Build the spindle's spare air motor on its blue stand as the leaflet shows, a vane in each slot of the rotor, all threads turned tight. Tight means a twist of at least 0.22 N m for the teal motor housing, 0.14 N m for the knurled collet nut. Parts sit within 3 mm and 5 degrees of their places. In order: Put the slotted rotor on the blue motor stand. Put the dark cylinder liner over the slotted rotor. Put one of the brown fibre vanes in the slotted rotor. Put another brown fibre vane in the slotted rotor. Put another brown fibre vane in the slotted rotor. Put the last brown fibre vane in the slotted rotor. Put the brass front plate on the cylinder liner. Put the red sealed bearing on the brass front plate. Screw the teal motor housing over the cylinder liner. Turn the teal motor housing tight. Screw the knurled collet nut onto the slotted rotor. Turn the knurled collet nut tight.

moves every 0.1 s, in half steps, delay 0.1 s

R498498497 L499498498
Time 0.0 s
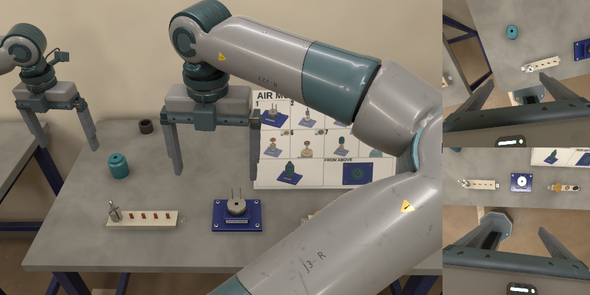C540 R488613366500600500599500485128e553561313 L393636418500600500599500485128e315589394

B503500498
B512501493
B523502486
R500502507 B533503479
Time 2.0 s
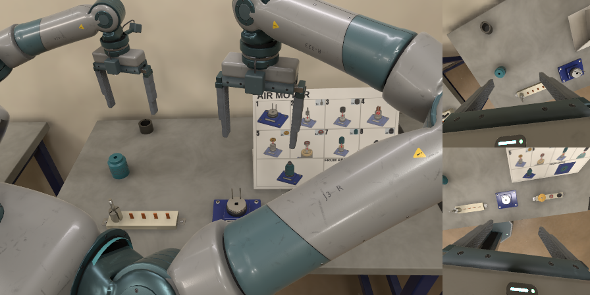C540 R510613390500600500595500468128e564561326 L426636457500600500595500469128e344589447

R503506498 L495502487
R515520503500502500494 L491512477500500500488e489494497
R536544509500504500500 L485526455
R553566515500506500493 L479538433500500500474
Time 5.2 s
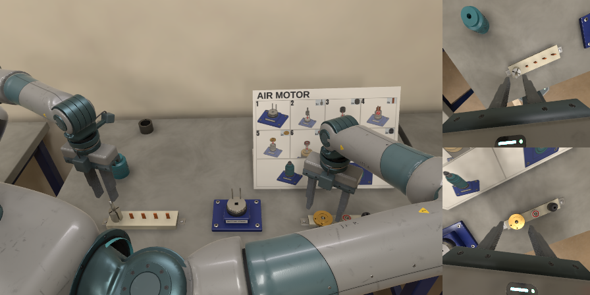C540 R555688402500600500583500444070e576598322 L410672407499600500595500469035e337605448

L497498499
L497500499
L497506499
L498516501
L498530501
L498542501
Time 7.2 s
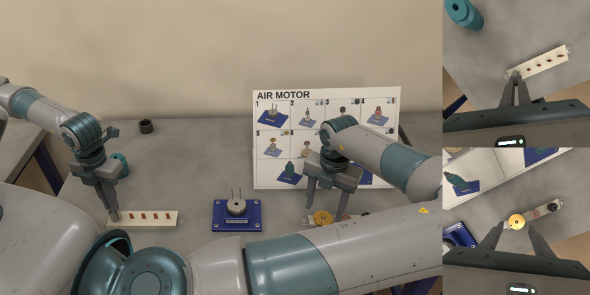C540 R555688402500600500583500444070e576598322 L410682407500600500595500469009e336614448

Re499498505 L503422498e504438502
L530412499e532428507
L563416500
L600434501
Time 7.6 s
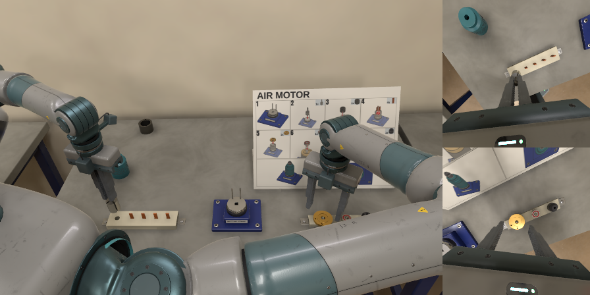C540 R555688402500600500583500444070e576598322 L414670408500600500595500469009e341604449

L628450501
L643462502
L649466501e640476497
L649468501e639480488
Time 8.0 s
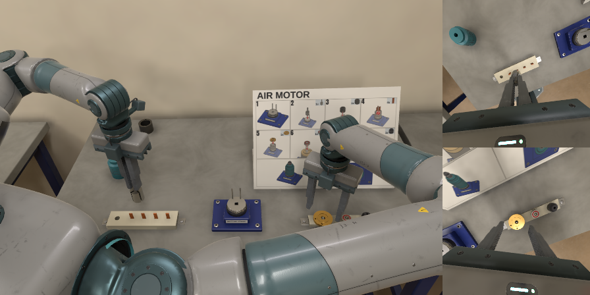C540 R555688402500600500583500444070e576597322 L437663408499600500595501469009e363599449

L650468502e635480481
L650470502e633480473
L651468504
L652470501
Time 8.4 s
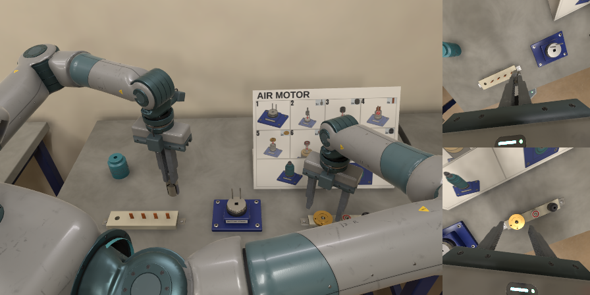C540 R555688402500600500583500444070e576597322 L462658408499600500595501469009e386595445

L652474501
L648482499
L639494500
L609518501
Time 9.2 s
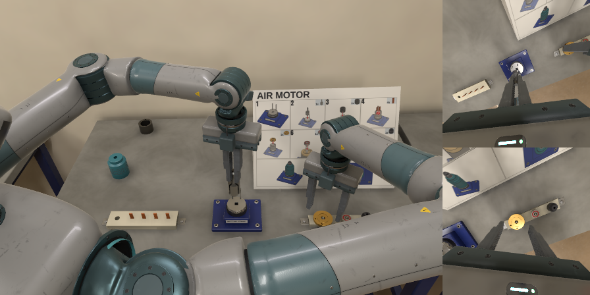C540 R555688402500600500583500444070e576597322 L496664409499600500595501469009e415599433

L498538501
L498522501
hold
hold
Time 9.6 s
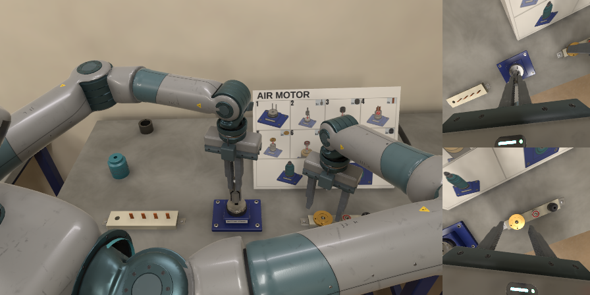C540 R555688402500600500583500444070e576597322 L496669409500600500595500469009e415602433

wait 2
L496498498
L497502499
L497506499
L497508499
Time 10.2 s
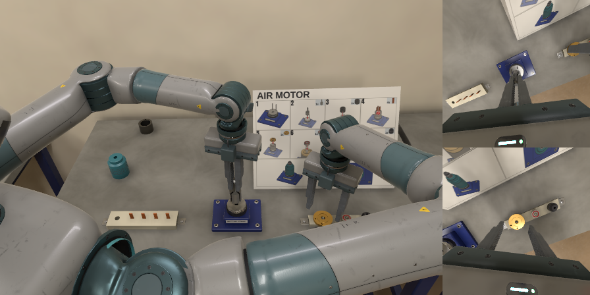C540 R555688402500600500583500444070e576597322 L496670409500600500595500469009e415602433

L497510499
L497510499
L497510499
L497508499
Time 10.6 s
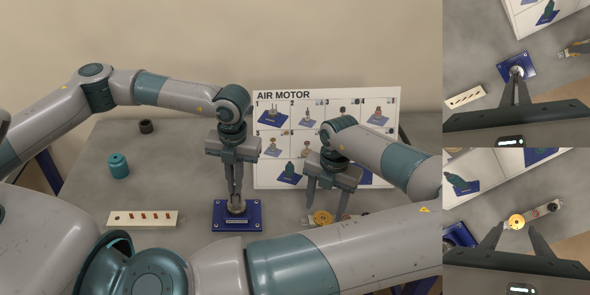C540 R555688402500600500583500444070e576597322 L496672409500600500595500469009e415604433

L496510498
L496512498
L496508498
hold
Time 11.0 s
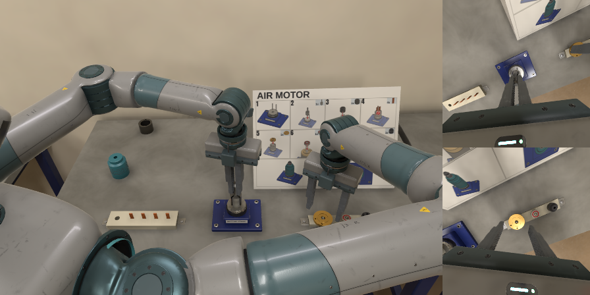C540 R555688402500600500583500444070e576597322 L497674409500600500595500469009e415605433

hold
L496500498500500500513
hold
hold
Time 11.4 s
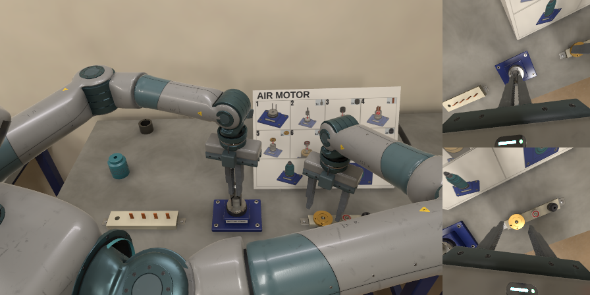C540 R555688402500600500583500444070e576597322 L497674409500600500595500469023e415605433

hold
L497496499
L497486499
L497470499
L497444499
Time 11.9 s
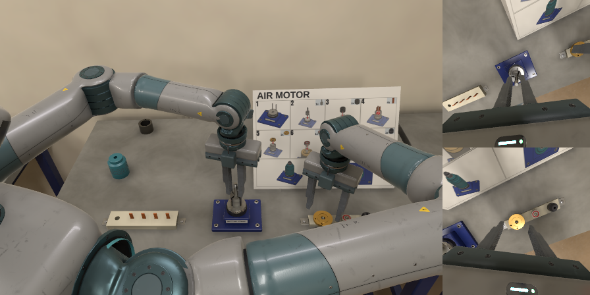C540 R555688402500600500583500444070e576597322 L496674409500600500595500469022e414604433

L494424501
L481418518
L462430541500498500505
L439460573500496500500
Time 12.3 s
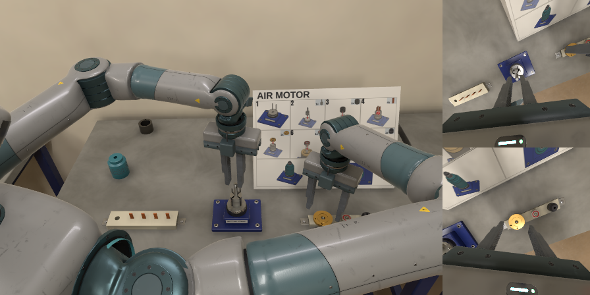C540 R555688402500600500583500444070e576597322 L495662411500600500595500469022e412597434

L418490597498494501510
L406512613498492501500
L402522618500490500516
L400524619500488500500
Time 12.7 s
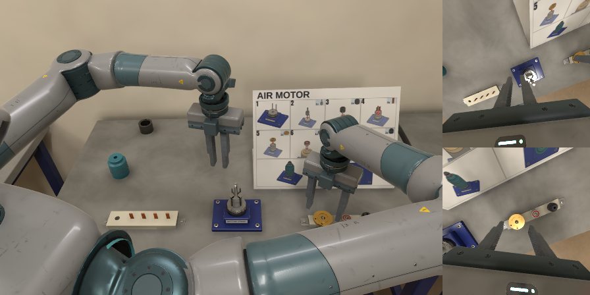C540 R555688402500600500583500444070e576597322 L483661427500600500596500472039e396598442

L401524616500488500507
L400524619501488502500
L400524619501488502506
L399526620501486502500
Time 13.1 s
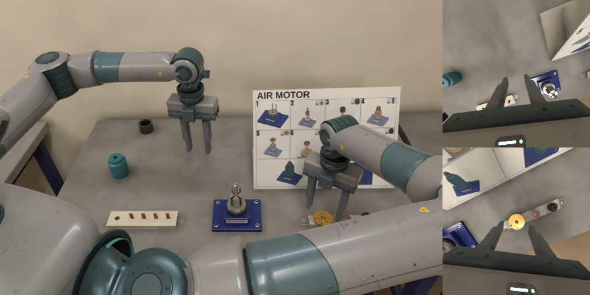C540 R555688402500600500583500444070e576597322 L465665449500600500598500480051e380601447

L399526617500486500507
L400524619502486499500
L400524619503486501507
L399524620503486501500
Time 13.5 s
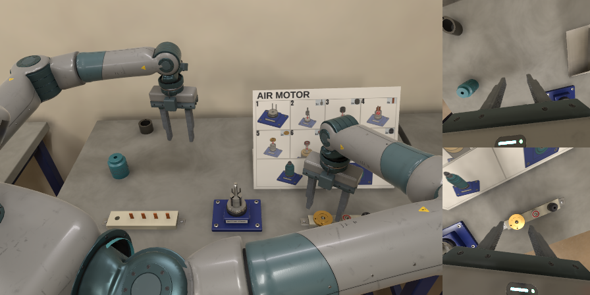C540 R555688402500600500583500444070e576597322 L452669466500600499599499486066e366605450

L400524619501486502506
L400524619500486500500
L400524619500488500505
L399524620502488499500
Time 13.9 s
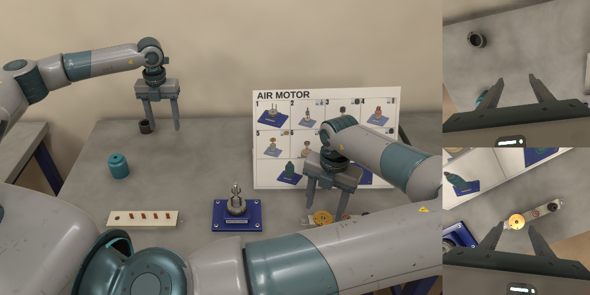C540 R555688402500600500583500444070e576597322 L436674486500600499600500494077e358607450

L400524619503490501503
L404526612503490501500
L412528603503492501500
L431538580503492501500
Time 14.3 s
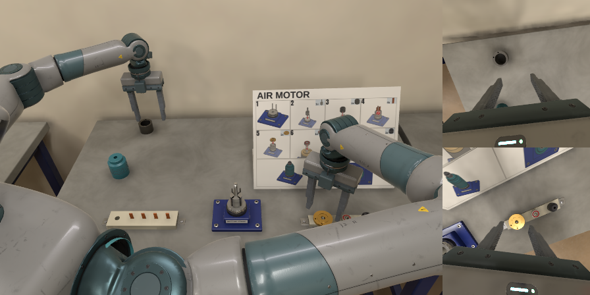C540 R555688402500600500583500444070e576597322 L420678506500600499600500500079e356610450

L452546556
L472546531
L485538514503498501503
L493522504
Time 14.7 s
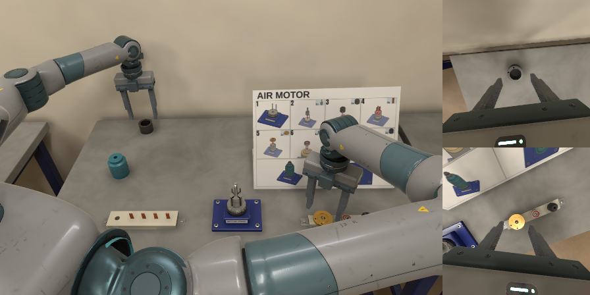C540 R555688402500600500583500444070e576597322 L413685515500600499600500503079e358614450

hold
hold
hold
hold
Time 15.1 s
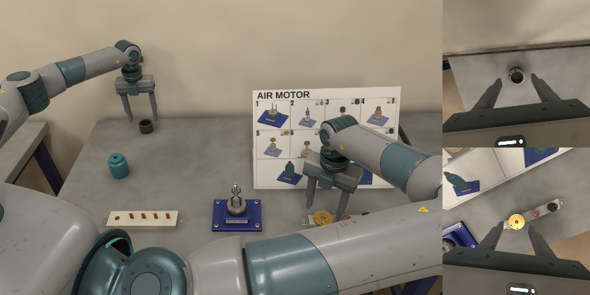C540 R555688402500600500583500444070e576597322 L412687516500600500600500504082e358615450

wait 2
L499504498
L499514498
L498526501
L497538499
L497542499
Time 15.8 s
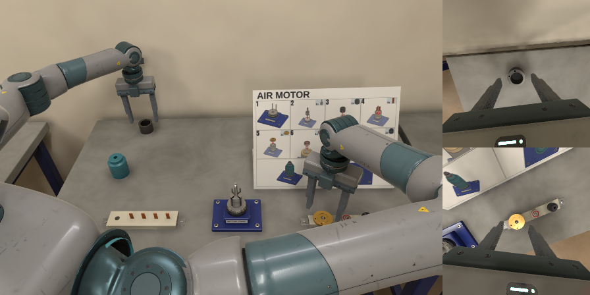C540 R555688402500600500583500444070e576597322 L413690516500600500600500504082e359617450

L499542498
L499532498
L498524497
hold
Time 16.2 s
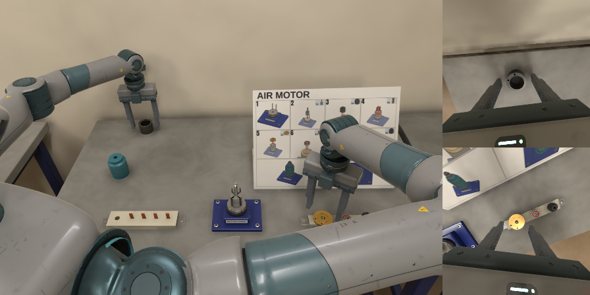C540 R555688402500600500583500444070e576597322 L413697516500600500600500504082e360620449

L496504498500500500460
L497500499500500500460
L497498499500500500460
L499498498500500500490
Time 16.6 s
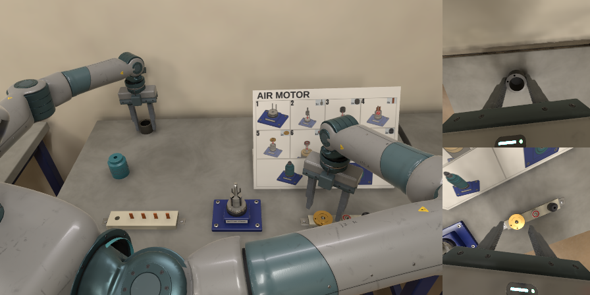C540 R555688402500600500583500444070e576597322 L413698516500600500600500503052e360620449

L498498497500500500490
L498498497500500500490
hold
hold
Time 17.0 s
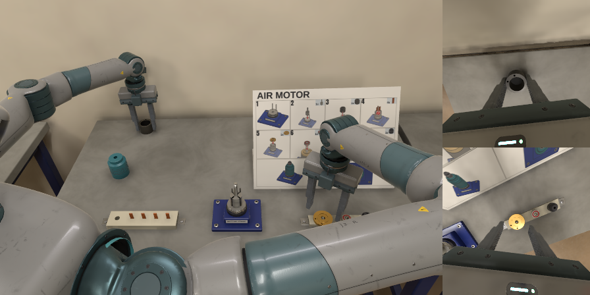C540 R555688402500600500583500444070e576597322 L413698516500600500600500504052e360620449

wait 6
L498486497
L500472493
L513450479
L529434458502502499500
L552434427499508498500
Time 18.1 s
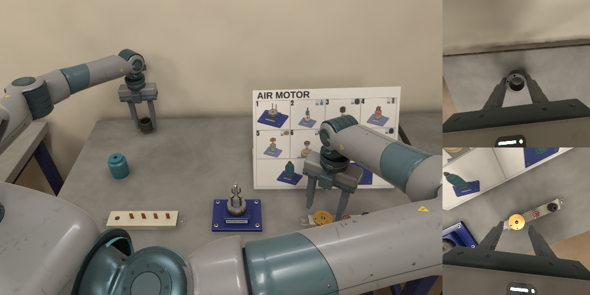C540 R555688402500600500583500444070e576597322 L415692514499600500600500503052e358617450

L573442404499512498500
L585450388497516499500e508472502
L591456382498518501500
L591456379500520500500
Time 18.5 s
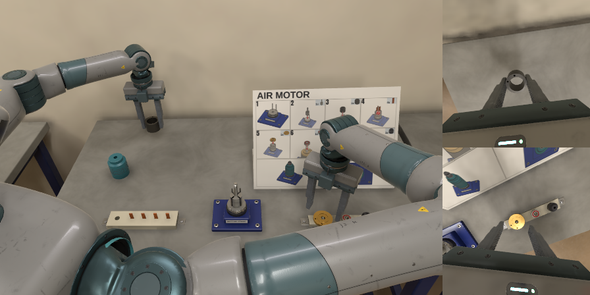C540 R555688402500600500583500444070e576597322 L430683495500600501600500494052e356612450

L591456379499522498500
L591456379499524498500
L591456379497526499500
L593456378497526499500
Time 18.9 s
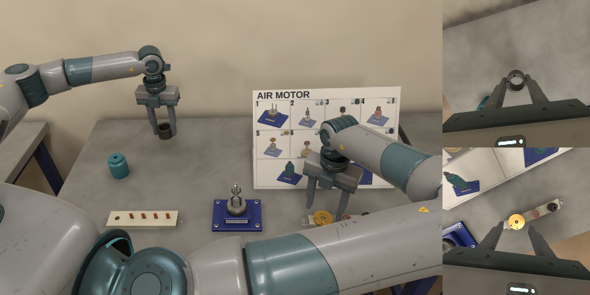C540 R555688402500600500583500444070e576597322 L443677478500600501598500483052e362608450

L591456379498526501500
L591456379500526500500
L591456382500526500500
L591456382499526498500
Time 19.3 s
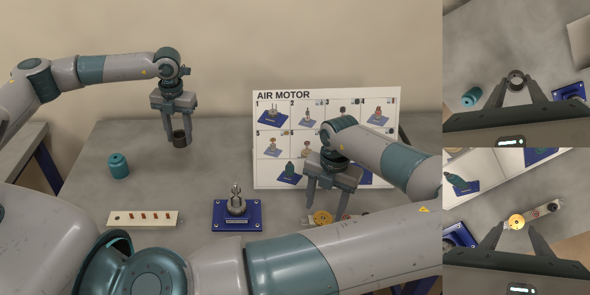C540 R555688402500600500583500444070e576597322 L460670456500600501594500466052e373605449

L591456382497526499500
L591456382499526498500
L590458380500524500500
L591458379500522500500
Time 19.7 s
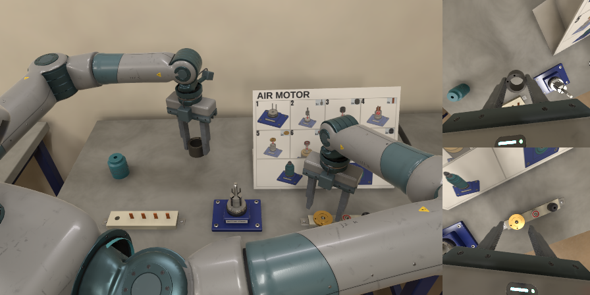C540 R555688402500600500583500444070e576597322 L473664439500600500589500455052e388601445

L591460379500520500500
L592468381500518500500
L587482384499516498500
L575506398499512498500
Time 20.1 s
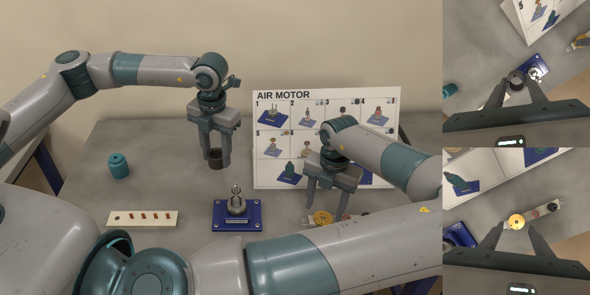C540 R555688402500600500583500444070e576597322 L490659417499600500583501445052e406597438

L559528419499510498500
L535548449
L515558475
L504552491
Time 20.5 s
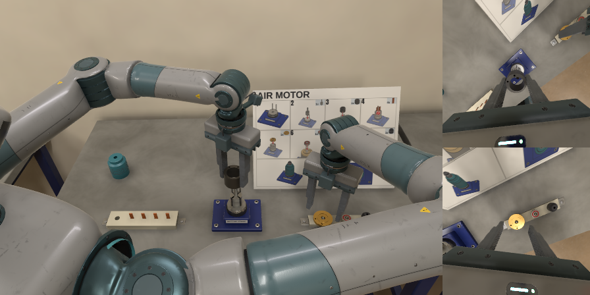C540 R555688402500600500583500444070e576597322 L496666409499600500581500442052e415601433

L498538497
L496520498
hold
hold
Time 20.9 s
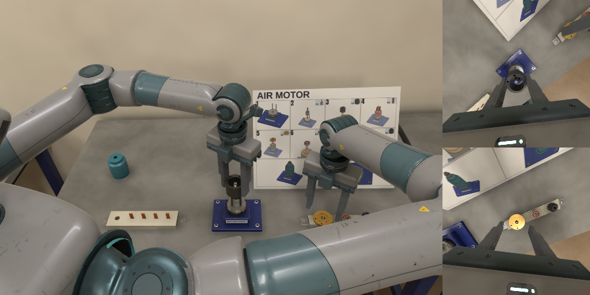C540 R555688402500600500583500444070e576597322 L497671409500600500581500442052e415604433

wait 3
L497496499
L498496501
hold
hold
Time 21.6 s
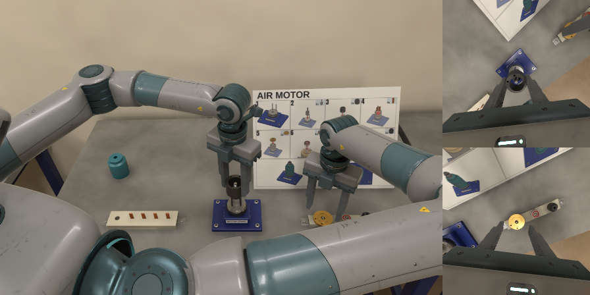C540 R555688402500600500583500444070e576597322 L497671409500600500581500442052e415604433

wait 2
L496500498
L496504498
L496508498
L497510499
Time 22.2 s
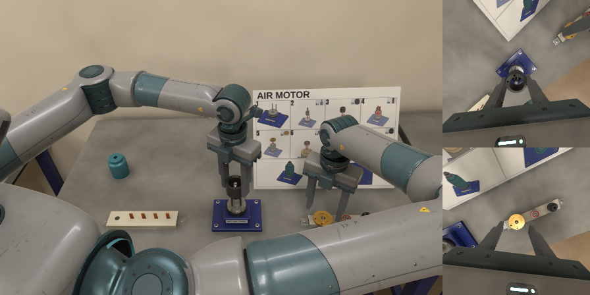C540 R555688402500600500583500444070e576597322 L497672409500600500581500442052e415605433

L497510499
L497510499
L496510498
L496510498
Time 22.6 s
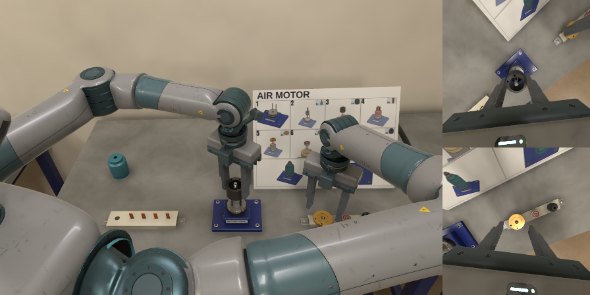C540 R555688402500600500583500444070e576597322 L497674409500600500581500442052e415606433

L496510498
L497510499
L497510499
L497510499
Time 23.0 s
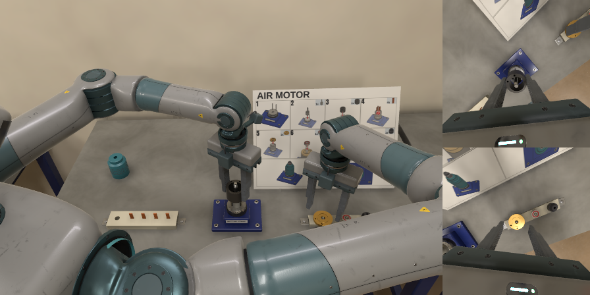C540 R555688402500600500583500444070e576597322 L497677409500600500581500442052e415608433

L497510499
L497510499
L496510498
L496510498
